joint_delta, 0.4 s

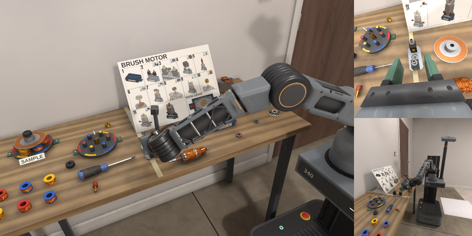R joints 16 58 63 -69 62 -70, 626 -328 96, 0 -86 -52, -100 0 1, 50. Torso joints 433. Base. Camera 777 345 634, -29 -78 -56, -92 39 -6

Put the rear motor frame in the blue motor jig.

R508518497486481510500 B500500500
